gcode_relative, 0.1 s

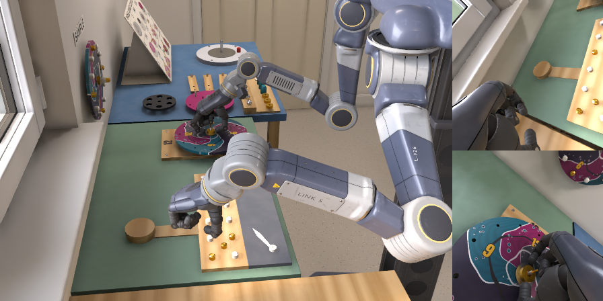R 471 -214 26, 0 0 -100, 99 11 0, 16, tips 15 25 107, 18 69 108, 6 43 66, -9 40 59, -22 40 53. L 447 365 140, 0 0 -100, -85 53 0, 12, tips 17 -28 107, 18 -66 108, 6 -43 74, -10 -40 66, -22 -39 60. Base. Camera 358 1080 760, 4 -85 -52, -100 -5 -1

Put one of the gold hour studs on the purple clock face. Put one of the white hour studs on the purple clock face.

T1 G91 G1 X0.0 Y-0.7 Z5.1 A0.0 B0.0 C0.0 S16.3
T1 M100 (index) -1.0 -0.4 -1.0
T1 M100 (middle) 0.0 -0.1 1.2
T1 M100 (little) 1.0 -1.0 3.5
T2 G91 G1 X0.0 Y-3.8 Z-2.0 A0.0 B0.1 C-1.0 S12.0
